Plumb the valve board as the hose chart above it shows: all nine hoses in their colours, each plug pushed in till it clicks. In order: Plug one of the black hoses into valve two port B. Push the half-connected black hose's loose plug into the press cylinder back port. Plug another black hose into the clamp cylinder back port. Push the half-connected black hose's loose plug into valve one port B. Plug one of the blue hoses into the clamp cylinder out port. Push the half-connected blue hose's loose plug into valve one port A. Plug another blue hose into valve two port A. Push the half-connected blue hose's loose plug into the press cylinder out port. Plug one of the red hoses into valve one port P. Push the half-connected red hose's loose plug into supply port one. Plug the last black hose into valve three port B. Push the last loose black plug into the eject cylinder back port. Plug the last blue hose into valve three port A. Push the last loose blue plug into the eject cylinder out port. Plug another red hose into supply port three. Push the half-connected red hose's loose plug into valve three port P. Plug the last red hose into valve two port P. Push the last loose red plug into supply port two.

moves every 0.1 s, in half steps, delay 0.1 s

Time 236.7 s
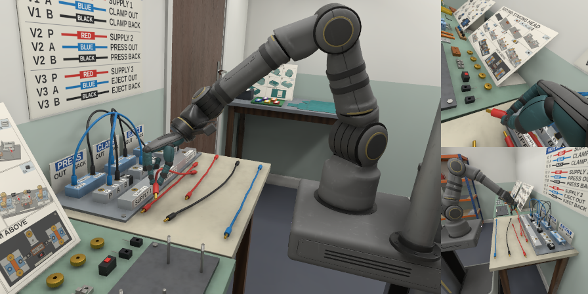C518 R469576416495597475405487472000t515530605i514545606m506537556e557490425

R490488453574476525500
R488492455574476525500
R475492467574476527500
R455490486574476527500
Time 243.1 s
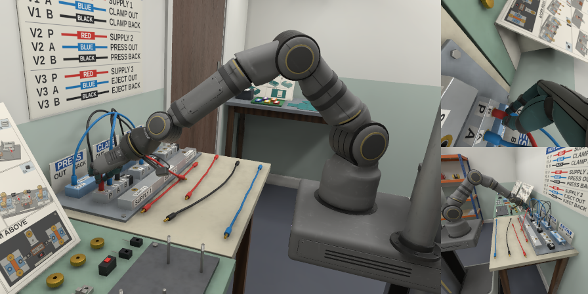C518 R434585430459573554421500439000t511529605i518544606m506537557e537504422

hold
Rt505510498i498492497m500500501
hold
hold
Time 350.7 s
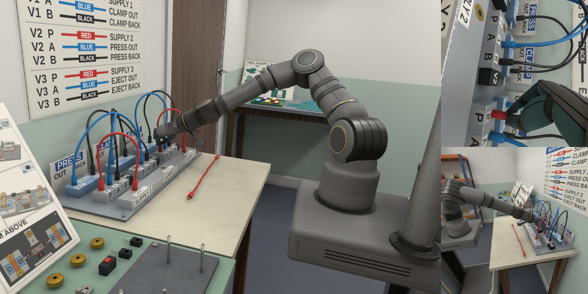C518 R456584507470572562406488468000t509533604i514546606m506538553e564514484

R515482491496500500500t504494500i499505499m500498506
R539458476490502499500t503491501i498509499m500500505
R561442456474506499500t502491500i499510499m500501504
R572440439454510498500t500494501i499508499m500501503
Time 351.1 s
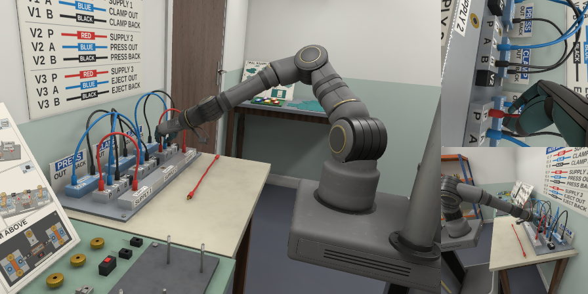C518 R459580506470574560406487469004t513527604i513552605m506537559e565512483

R571454429438514496500i500503500
R561468426428516495500i500500501
R553474427424518495500t500501500m500499501
R547478428422518496500
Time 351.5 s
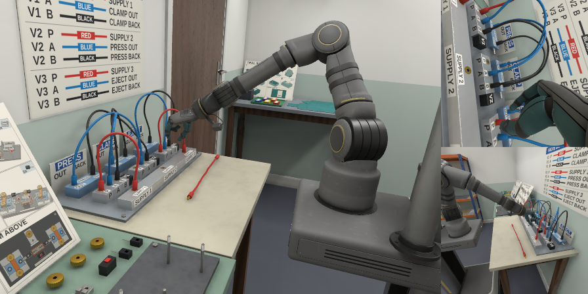C518 R470574494475590535404481481012t513523605i513557606m506537561e572497470

R545480430422520496500
R543490432420518496500
R543498432420518494500
R541502434422518494500
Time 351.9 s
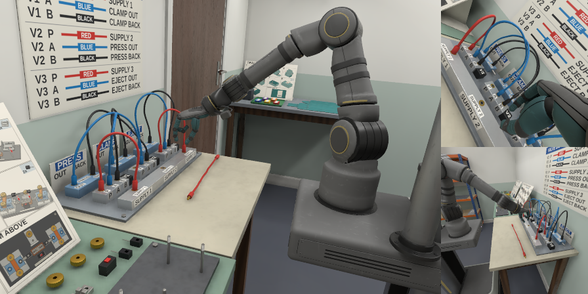C518 R477572481478597497403478500010t513524605i513556606m506536562e571489456

R541508434422518494500
R540514436422516496500
R542528436422516496500
R542542436422516496500
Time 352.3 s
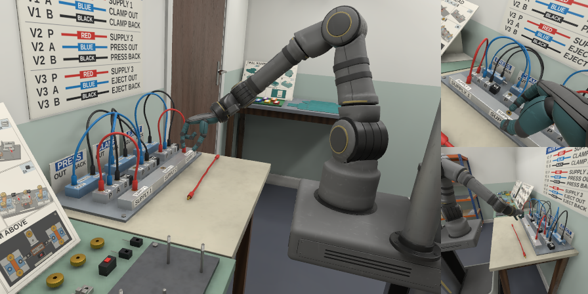C518 R484573469478588459403484518010t513524605i513556606m506536562e573488455

R538566439430516495500
R529592445444512497500
R518602456464508499500
R507592469480504498500
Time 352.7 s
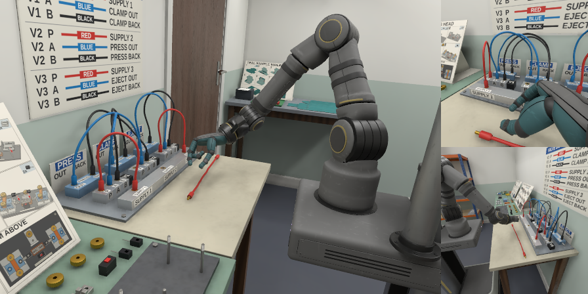C518 R489583458474568431405494530010t513524605i513556606m506536562e572493464

R502568480
hold
R500518496
hold
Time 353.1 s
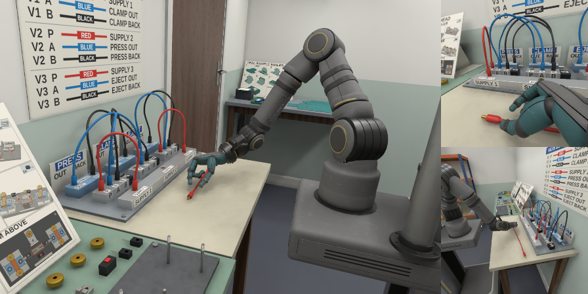C518 R490594455474564428405497532010t513524605i513556606m506536562e569501474

hold
hold
R495508493500492500500
R491516487500486500500
R490522481500486500500
